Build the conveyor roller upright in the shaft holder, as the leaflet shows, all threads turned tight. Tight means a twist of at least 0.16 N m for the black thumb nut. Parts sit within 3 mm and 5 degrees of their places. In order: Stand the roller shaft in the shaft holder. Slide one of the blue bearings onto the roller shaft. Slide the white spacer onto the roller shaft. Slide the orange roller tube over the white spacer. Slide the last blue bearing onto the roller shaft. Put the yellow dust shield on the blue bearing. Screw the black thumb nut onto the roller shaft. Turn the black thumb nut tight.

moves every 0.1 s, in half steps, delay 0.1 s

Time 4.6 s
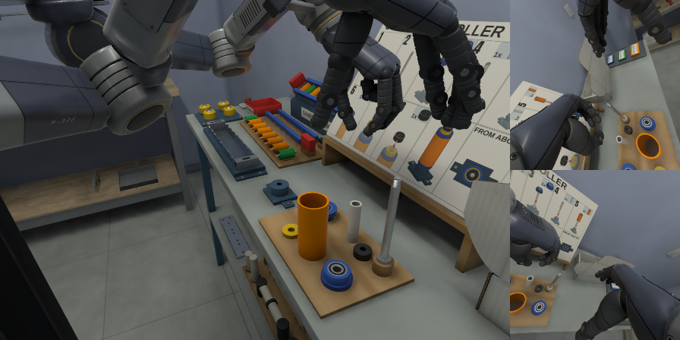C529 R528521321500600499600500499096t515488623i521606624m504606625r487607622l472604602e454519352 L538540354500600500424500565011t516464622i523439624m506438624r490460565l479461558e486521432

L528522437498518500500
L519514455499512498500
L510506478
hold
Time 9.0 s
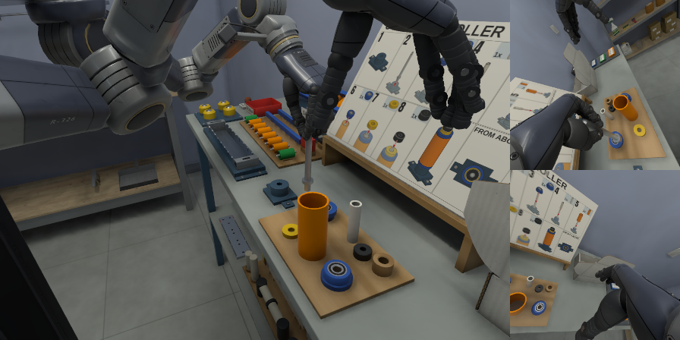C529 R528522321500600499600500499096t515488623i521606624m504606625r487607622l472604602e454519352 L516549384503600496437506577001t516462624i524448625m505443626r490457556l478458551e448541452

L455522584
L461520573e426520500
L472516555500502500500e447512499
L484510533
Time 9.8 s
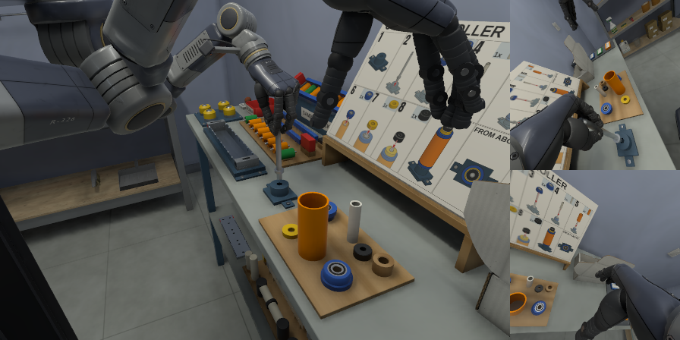C529 R528522321500600499600500499096t515488623i521606624m504606625r487607622l472604602e454519352 L506556405504600495437506577001t516462624i524448625m505443626r490457556l478458551e430547451

hold
L496502499t499489496i499502499m500509495
L499506498
L499508498
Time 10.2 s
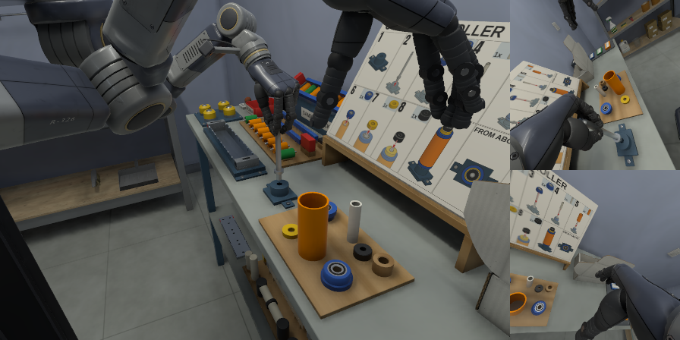C529 R528521321500600499600500499096t515488623i521606624m504606625r487607622l472604602e454519352 L506557405504600495437506577001t515462624i523448625m506443625r490457556l478458551e429548451

L499508498
L499508498
L496508499
L496508499
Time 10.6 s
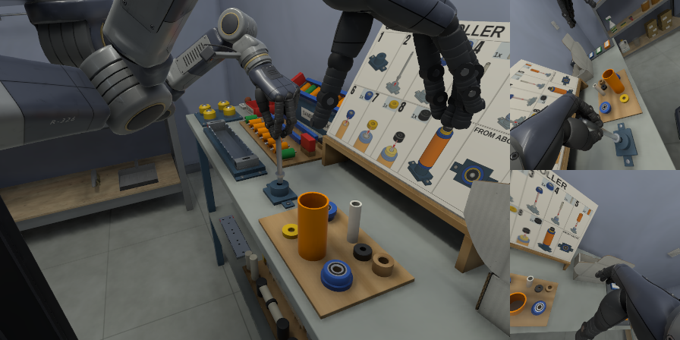C529 R528522321500600499600500499096t515488623i521606624m504606625r487607622l472604602e454519352 L506559404504600495437506577001t515462624i523448625m506443625r490457556l478458551e428549450

L499508498
L499508498
L499508498
L499508498
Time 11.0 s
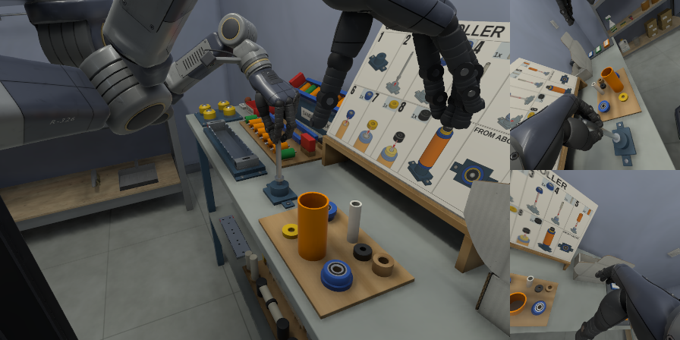C529 R528521321500600499600500499096t515488623i521606624m504606625r487607622l472604602e454519352 L506561405504600495437506577001t515462624i523448625m506443625r490457556l478458551e427551449

L499508498
L497508497
L497508497
hold
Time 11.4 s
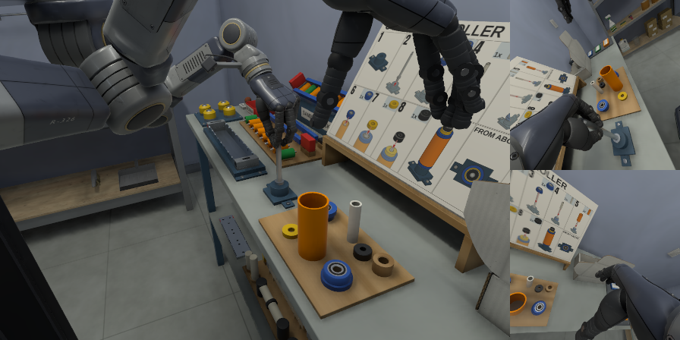C529 R528521321500600499600500499096t515488623i521606624m504606625r487607622l472604602e454519352 L506564404503600495437506577001t515462624i523448625m506443625r490457556l478458551e426552448

hold
L498500500t498492497i500501499m500507496
Lt499497499i500501500m500503499
Lt500501500i500499500m500499500
Lt500502500i500498500m500498500
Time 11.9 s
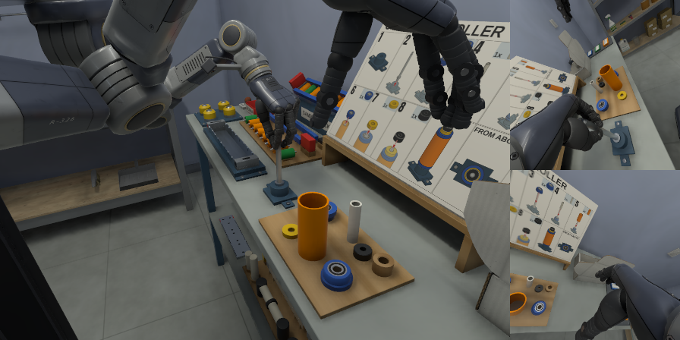C529 R528521321500600499600500499096t515488623i521606624m504606625r487607622l472604602e454519352 L506564405504600495437506577003t515462624i524447625m506442625r490457556l478458551e426552448

L499500498t500503500i500496500m500497500
Lt500504500i500495500m500496500
Lt500510500i500486500m500490500r500502503l501502502
Li500488500m500493500r500501503l500501503
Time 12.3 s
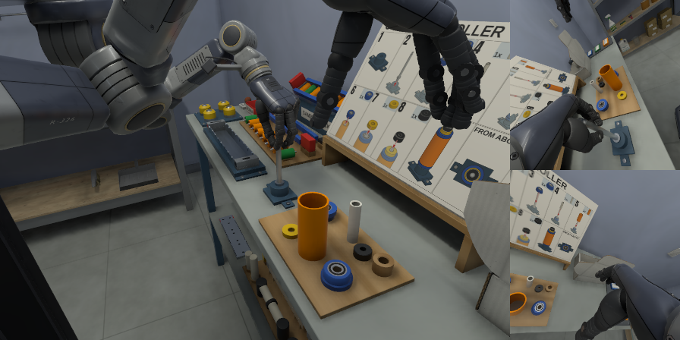C529 R528522321500600499600500499096t515488623i521606624m504606625r487607622l472604602e454519352 L506564405504600495437506577011t515466624i523442625m506438625r490457556l478458551e426552448

Lr500502506l500502506
Lr500501504l500500504
Ll500500502
Lr500500502l501500502
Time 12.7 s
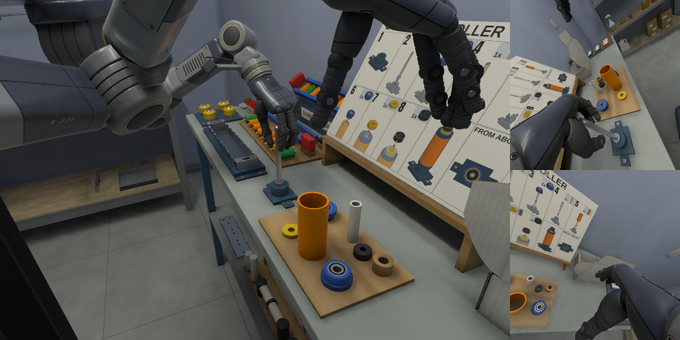C529 R528521321500600499600500499096t515488623i521606624m504606625r487607622l472604602e454519352 L506564405504600495437506577027t515474624i523432625m506432625r490459562l478460557e426552447

L499496498m501500500r500500502l500500502
L499484498r500500502
L497466497r500500502l500500501
L497446497e518466525
L499436498e524456529
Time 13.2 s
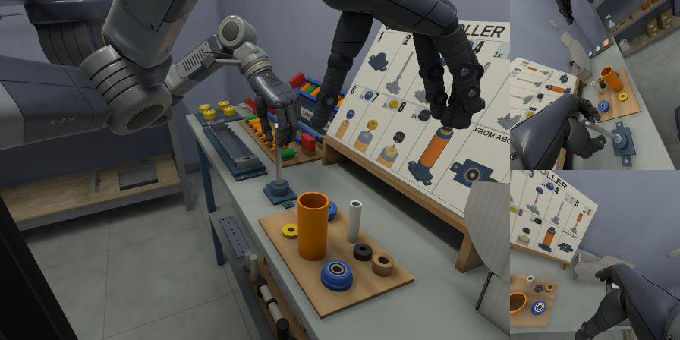C529 R528522321500600499600500499096t515488623i521606624m504606625r487607622l472604602e454519352 L506557404504600495437506577027t515474624i523432625m507432625r490459565l478460559e429548451

L498444500r500501501l501501501
L499460498
L499478498
hold
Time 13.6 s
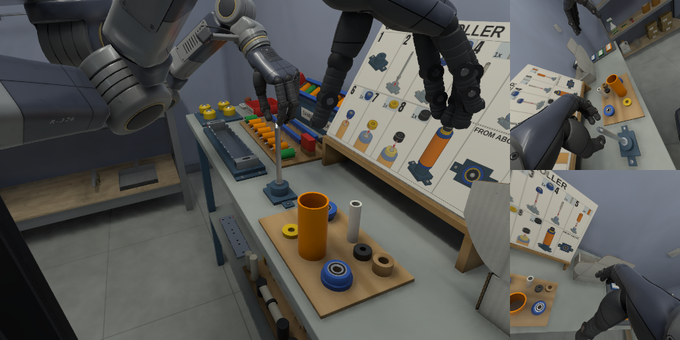C529 R528522321500600499600500499096t515488623i521606624m504606625r487607622l472604602e454519352 L506548404504600495437506577027t515474624i523432625m507432625r490460566l479461560e433542454

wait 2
Lt500502501i500498501
Lt500509502i499489503m499509494
Lt500522502i496476502m498519478
Lt500531499i494470498m499523461
